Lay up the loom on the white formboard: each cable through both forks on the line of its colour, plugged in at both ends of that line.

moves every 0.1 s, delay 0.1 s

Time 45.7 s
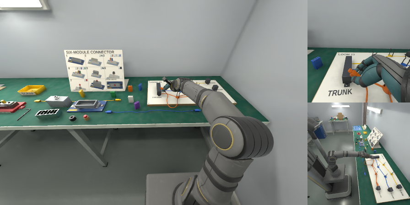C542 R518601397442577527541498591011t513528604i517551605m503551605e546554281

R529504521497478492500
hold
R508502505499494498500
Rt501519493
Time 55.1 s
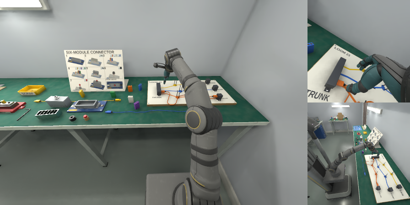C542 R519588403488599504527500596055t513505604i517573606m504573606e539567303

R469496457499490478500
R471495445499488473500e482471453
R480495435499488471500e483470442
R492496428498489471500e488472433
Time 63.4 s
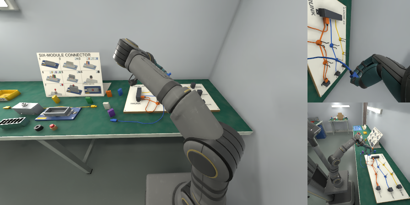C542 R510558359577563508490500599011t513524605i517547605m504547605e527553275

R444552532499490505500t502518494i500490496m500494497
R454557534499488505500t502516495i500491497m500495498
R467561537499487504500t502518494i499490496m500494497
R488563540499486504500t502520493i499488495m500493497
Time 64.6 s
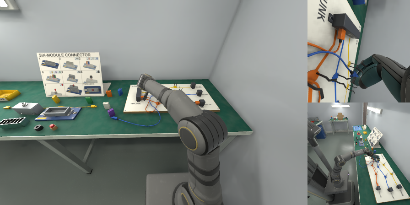C542 R508597393563569536449501586010t513525604i519548605m503548606e529556285

R550498529502477500500t501514496i499491497m500494497
R550497523502491500500
R549498516502507500500
R546499509501520500500t501516495i499490496
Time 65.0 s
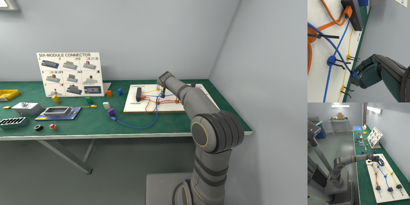C542 R522598402552569551430501571011t513524604i518548606m503547606e536556285

R543500504500527500500t501518494i499489495m501493497
R542499503500531500500t501516495i499490496m501494497
R543499502500531500500
R547499505501528500500t501515496i499491497
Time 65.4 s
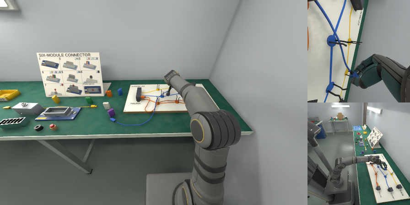C542 R535598404562569538447500585011t513524604i518548605m504547606e536557288

R551499506501524500500
R553500507500519502500
R552501505499515506500
R545502500498514512500
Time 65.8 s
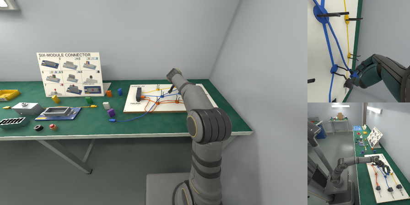C542 R548598404569569523469500595011t513524605i517548606m504547605e535559292

R537503494497515518500
R528503488497517522500
R522504486497517523500
R514503489497513518500
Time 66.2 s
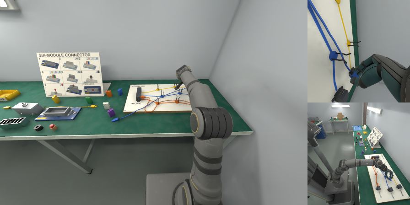C542 R562599403561579509487499599011t513524605i517548606m504547605e539560295

R508502493498508511500
hold
hold
hold
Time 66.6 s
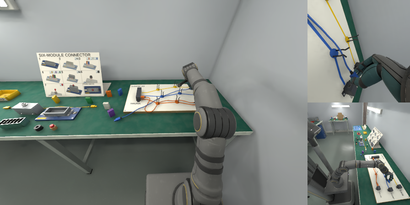C542 R565600400548588501498500600011t513524605i517548606m504547605e541561295

hold
R505508500502495504500
R508515501503489508500
R512522501505484511500t500515495m500495498
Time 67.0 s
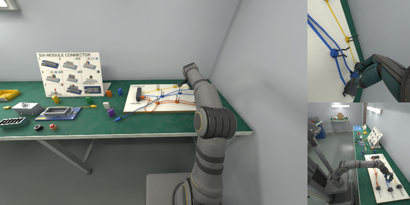C542 R565601400547588502497499600011t513524605i517548606m504547605e541561295

R513524501506483512500
R514521501504487511500i500491496
R515515501501493509500
R514510501498497505500
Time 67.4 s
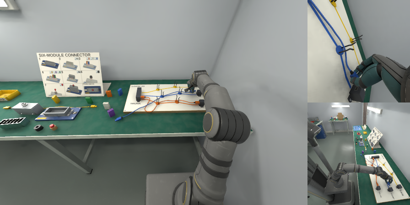C542 R568607401536592512482494598011t513524604i517548606m504547606e547560292

R512506501496500502500
R510503501496500501500
R507502500495501500500
R505502499495501500500
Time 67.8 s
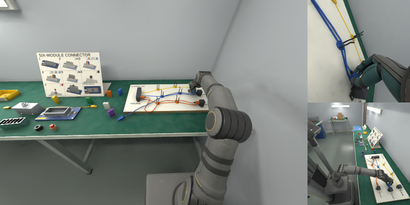C542 R571610401532594510480496598011t513524604i518548605m504547606e550561294

R505503498495501500500t500516495i499490496m500494497
R506503498496502503500t501517495i499489496m500493497
R507501498498502507500t501519493i499488495
R508499498503502511500t501520493i499487495m501492497
